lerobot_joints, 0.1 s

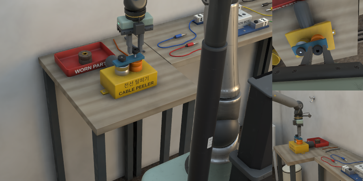R joints 25 7 30 107 -4 68 -163, 461 23 137, -1 0 -100, -17 -98 0, 26. Torso joints 391. Camera -680 709 911, 70 -42 -58, -51 -86 1
{"j1.pos": 25.0, "j2.pos": 6.7, "j3.pos": 30.4, "j4.pos": 107.0, "j5.pos": -3.6, "j6.pos": 67.6, "j7.pos": -163.3, "grip.pos": 24, "t1.pos": 391.1}

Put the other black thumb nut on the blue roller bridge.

{"j1.pos": 24.8, "j2.pos": 6.9, "j3.pos": 30.3, "j4.pos": 108.6, "j5.pos": -4.0, "j6.pos": 65.4, "j7.pos": -162.9, "grip.pos": 14, "t1.pos": 391.1}
